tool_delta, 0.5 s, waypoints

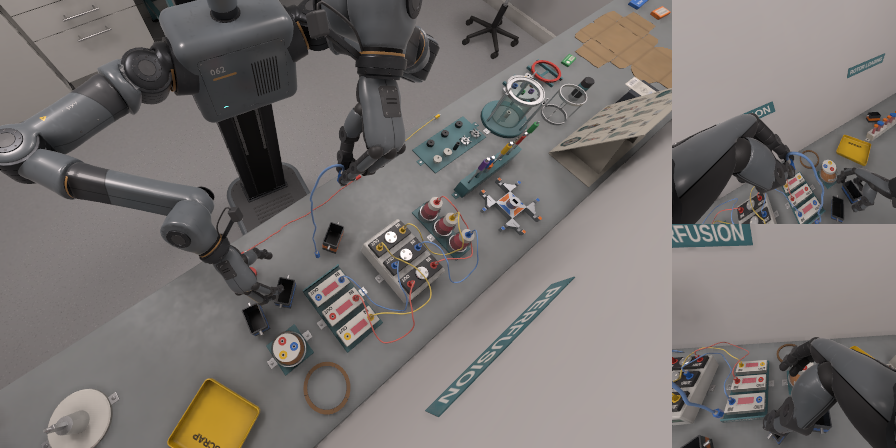R -109 734 190, 51 82 27, 28 13 -95, 66, tips 17 7 124, 27 87 125, 6 90 125, -13 40 66. L 40 413 269, -37 91 -17, -47 -3 88, 0, tips 18 -39 123, 24 -58 127, 6 -31 113, -14 -43 56. Base. Camera 1780, 5 92 40, 100 -6 0

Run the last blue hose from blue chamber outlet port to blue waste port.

R490496531498486490470t500514499i499485499m500484500r500500500 L500500500t509458475i497543475m500503497r500500500 B500500500
